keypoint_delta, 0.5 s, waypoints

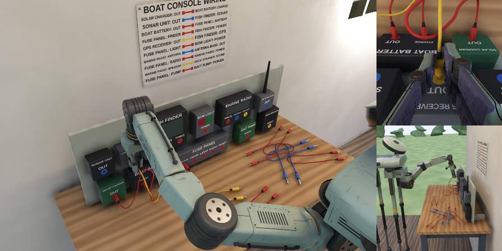R -169 665 747, -13 98 18, -82 0 -58, 12. Base. Camera 853, 0 56 83, 100 -1 0

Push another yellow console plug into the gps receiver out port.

R493501510490499494509499507 B500500500
